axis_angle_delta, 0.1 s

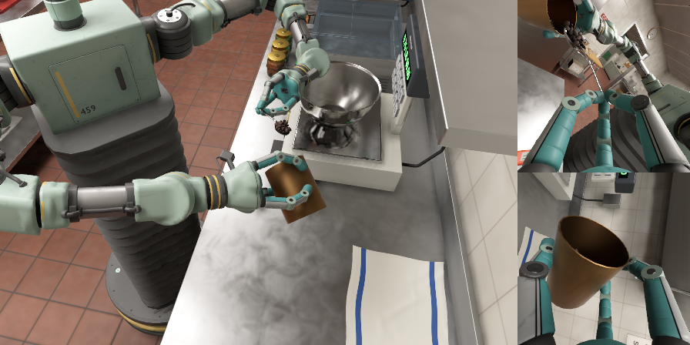R 567 229 378, 24 95 -21, 48 7 87, 73, tips 0 -81 147, 21 16 148, -21 15 147. L 321 313 346, 35 -94 0, -22 -8 97, 0, tips 0 9 146, 4 -4 145, -6 -3 146. Camera 896 -75 912, -55 36 -76, 55 84 0

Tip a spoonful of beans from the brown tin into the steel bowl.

right position: 0.2 -0.1 -0.3; rotation: 0.06 1.00 0.00 3.2; gripper: 5.8; thumb: 0.0 1.6 0.5; index: -0.5 -1.2 -0.4; middle: 0.4 -1.1 -0.3
left position: -3.3 4.6 -0.2; rotation: -0.02 0.01 1.00 4.7; gripper: 1.6; thumb: 0.0 -1.9 -1.2; index: -2.2 1.3 -1.7; middle: 2.2 1.3 -1.8
